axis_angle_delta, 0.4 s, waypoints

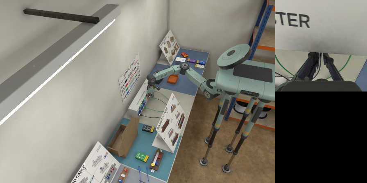R 772 88 56, -2 0 -100, 8 -100 0, 10. Base. Camera 233 1379 1517, 34 -63 -70, -91 -41 -8

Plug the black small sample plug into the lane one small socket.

position: 0.4 0.2 0.0; rotation: -0.03 -0.16 -0.99 4.2; gripper: 0.0
base: 0.0 0.0 0.0
